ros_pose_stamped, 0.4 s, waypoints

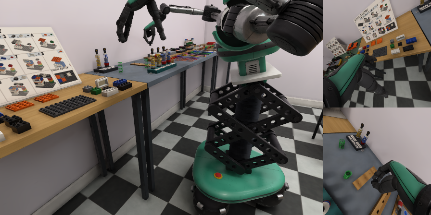R 604 -244 961, 1 0 -100, 99 13 1, 4, tips 15 37 124, 24 56 125, 6 55 126, -10 42 56, -22 42 51. L 362 432 1021, -1 -1 -100, -98 -19 1, 96, tips 15 12 123, 21 -106 124, 4 -106 125, -13 -107 122, -28 -104 102. Base. Camera 139 951 1042, 29 -87 -41, -95 -30 -3
right_pose: {position: {x: 0.6036, y: -0.2438, z: 0.9612}, orientation: {x: 0.659, y: 0.753, z: 0.000, w: 0.004}}
right_gripper: {position: 0.0039}
right_thumb: {thumb_x: 0.0150, thumb_y: 0.0365, thumb_z: 0.1244}
right_index: {index_x: 0.0236, index_y: 0.0560, index_z: 0.1252}
right_middle: {middle_x: 0.0060, middle_y: 0.0550, middle_z: 0.1255}
right_ring: {ring_x: -0.0098, ring_y: 0.0424, ring_z: 0.0560}
right_little: {little_x: -0.0219, little_y: 0.0419, little_z: 0.0506}
left_pose: {position: {x: 0.3616, y: 0.4316, z: 1.0208}, orientation: {x: 0.773, y: -0.635, z: -0.002, w: 0.008}}
left_gripper: {position: 0.0960}
left_thumb: {thumb_x: 0.0151, thumb_y: 0.0120, thumb_z: 0.1231}
left_index: {index_x: 0.0211, index_y: -0.1057, index_z: 0.1242}
left_middle: {middle_x: 0.0040, middle_y: -0.1062, middle_z: 0.1253}
left_ring: {ring_x: -0.0125, ring_y: -0.1069, ring_z: 0.1216}
left_little: {little_x: -0.0281, little_y: -0.1044, little_z: 0.1022}
base: {forward: 0.0000, left: 0.0000, turn_left: 0.000}

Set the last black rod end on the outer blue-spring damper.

right_pose: {position: {x: 0.5265, y: -0.2385, z: 0.9695}, orientation: {x: 0.546, y: 0.838, z: -0.001, w: -0.001}}
right_gripper: {position: 0.0000}
right_thumb: {thumb_x: 0.0154, thumb_y: 0.0452, thumb_z: 0.1220}
right_index: {index_x: 0.0229, index_y: 0.0527, index_z: 0.1242}
right_middle: {middle_x: 0.0055, middle_y: 0.0502, middle_z: 0.1235}
right_ring: {ring_x: -0.0102, ring_y: 0.0415, ring_z: 0.0567}
right_little: {little_x: -0.0213, little_y: 0.0415, little_z: 0.0509}
left_pose: {position: {x: 0.3614, y: 0.4309, z: 1.0201}, orientation: {x: 0.770, y: -0.638, z: 0.001, w: 0.005}}
base: {forward: -0.0002, left: 0.0002, turn_left: 0.000}
